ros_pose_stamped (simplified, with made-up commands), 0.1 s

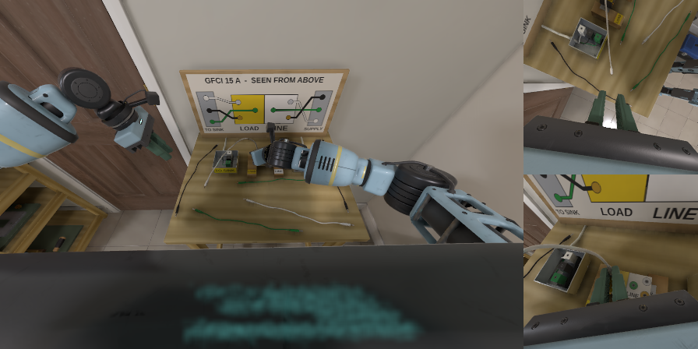R 597 0 73, 70 33 -63, 42 -91 0, 7. L 477 268 197, 8 -34 -94, -98 -20 -1, 18. Base. Head -1 52. Camera 109 -2 558, 62 -1 -79, -2 -100 0
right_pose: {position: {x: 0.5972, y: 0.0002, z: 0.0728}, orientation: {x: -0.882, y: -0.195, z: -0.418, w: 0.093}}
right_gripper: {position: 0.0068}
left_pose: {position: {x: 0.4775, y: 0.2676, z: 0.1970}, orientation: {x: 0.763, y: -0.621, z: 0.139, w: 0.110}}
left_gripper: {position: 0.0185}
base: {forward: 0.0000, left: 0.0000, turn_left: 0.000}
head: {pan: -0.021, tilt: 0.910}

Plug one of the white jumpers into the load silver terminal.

right_pose: {position: {x: 0.5956, y: -0.0015, z: 0.0523}, orientation: {x: -0.892, y: -0.194, z: -0.398, w: 0.088}}
right_gripper: {position: 0.0000}
left_pose: {position: {x: 0.4795, y: 0.2679, z: 0.1972}, orientation: {x: 0.763, y: -0.621, z: 0.139, w: 0.110}}
base: {forward: 0.0000, left: 0.0001, turn_left: 0.000}
